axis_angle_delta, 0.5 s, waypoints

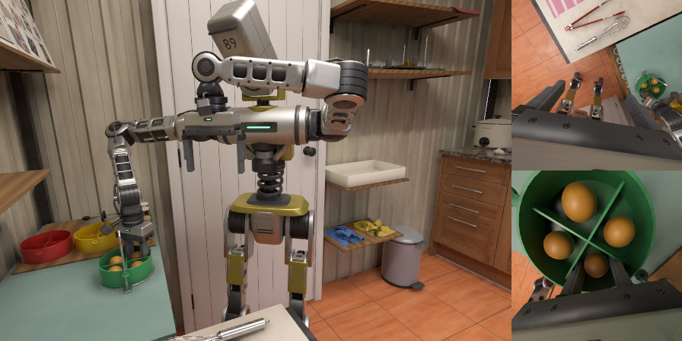R 284 -364 29, 0 0 -100, -13 -99 0, 44. L 402 -31 364, 0 0 -100, 0 -100 0, 110. Base. Camera 983 212 503, -94 -24 -23, -24 97 -3

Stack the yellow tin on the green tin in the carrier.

right position: 0.0 0.0 3.3; rotation: -0.32 0.48 -0.82 0.5
left position: 0.0 0.0 0.0
base: 0.0 0.0 0.0
